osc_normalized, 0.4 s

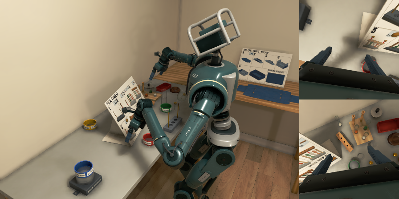R 405 -332 247, 41 -20 -89, -43 -90 1, 110. L 422 235 131, 37 -4 -93, -14 -99 -1, 104. Base. Camera 90 1259 898, 20 -87 -46, -98 -22 0

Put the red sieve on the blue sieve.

[0.000, 0.000, 0.000, 0.000, 0.000, 0.000, -1.00, -0.290, -0.487, -0.144, -0.006, -0.006, -0.272, -0.89, 0.000, 0.000, 0.000]
